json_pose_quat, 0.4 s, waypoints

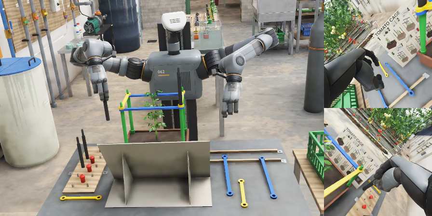R 552 -266 366, 6 4 -100, 96 28 7, 5, tips 17 37 123, 25 59 125, 6 60 124, -14 42 56. L 558 246 262, 0 0 -100, -98 18 0, 14, tips 17 -25 108, 26 -68 109, 6 -44 75, -13 -41 67. Base. Camera 1913 137 910, -91 -11 -40, -9 99 -8
{"right": {"position": [0.552, -0.266, 0.366], "rotation": [0.014, 0.601, 0.799, 0.034], "gripper": 0.005, "thumb": [0.017, 0.037, 0.123], "index": [0.025, 0.059, 0.125], "middle": [0.006, 0.060, 0.124], "ring": [-0.014, 0.042, 0.056]}, "left": {"position": [0.558, 0.246, 0.262], "rotation": [0.002, -0.641, 0.768, -0.002], "gripper": 0.014, "thumb": [0.017, -0.025, 0.108], "index": [0.026, -0.068, 0.109], "middle": [0.006, -0.044, 0.075], "ring": [-0.013, -0.041, 0.067]}, "base": [0.000, 0.000, 0.000]}

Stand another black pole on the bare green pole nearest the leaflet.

{"right": {"position": [0.558, -0.228, 0.454], "rotation": [0.018, 0.600, 0.799, 0.038], "gripper": 0.000, "thumb": [0.021, 0.066, 0.109], "index": [0.024, 0.043, 0.118], "middle": [0.006, 0.045, 0.117], "ring": [-0.013, 0.042, 0.056]}, "left": {"thumb": [0.017, -0.024, 0.107], "ring": [-0.013, -0.041, 0.066]}}
